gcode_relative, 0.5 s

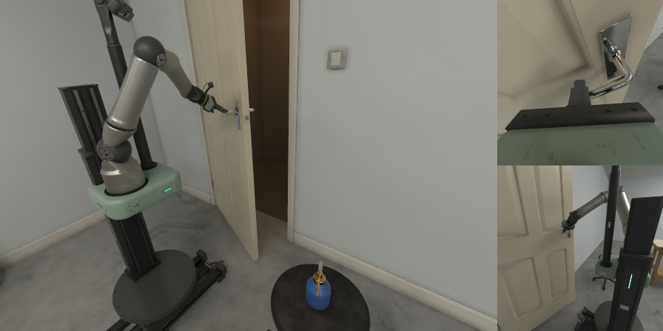R 65 581 1020, 33 75 -57, 78 -56 -28, 0. Base. Camera 971 -293 1269, -60 68 -42, 77 63 -6

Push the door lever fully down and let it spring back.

G91 G1 X11.5 Y-5.4 Z-38.3 A0.0 B0.0 C0.0 S0.3
